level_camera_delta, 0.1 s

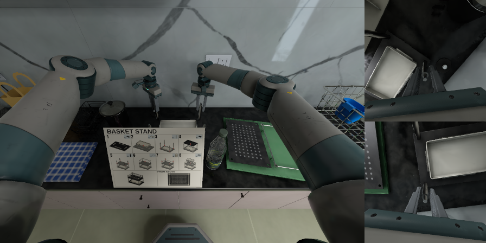R 118 555 648, 0 100 0, -96 0 28, 28. L -172 553 648, 1 100 0, -69 0 73, 28. Base. Head 0 46. Camera 1525, 0 72 69, 100 0 0

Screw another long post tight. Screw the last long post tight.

R501500500501522500472 L500500500500523500472 B500500500 E499500
